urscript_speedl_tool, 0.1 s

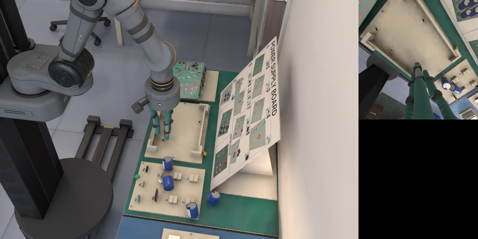R -46 931 817, 0 100 -1, 99 0 -16, 26. Base. Camera 1775, 0 73 68, 100 0 0

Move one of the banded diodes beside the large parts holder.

speedl(in_tool([0.000, -0.001, 0.011, 0.00, 0.00, 0.00]), a=5)
rq_move(204)
set_base([0.000, 0.000, 0.00])
